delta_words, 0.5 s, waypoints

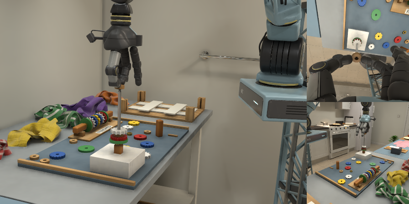R -94 187 1066, 0 100 0, 24 0 97, 21, tips 0 -27 158, 30 100 173, 0 18 160, -30 100 173. Camera 1243, 1 22 98, 100 -4 0

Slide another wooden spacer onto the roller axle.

R left 1 down 76 away 1 tipnear 5 tipright 20 close 15t500503499i500500500m500495498r500500500
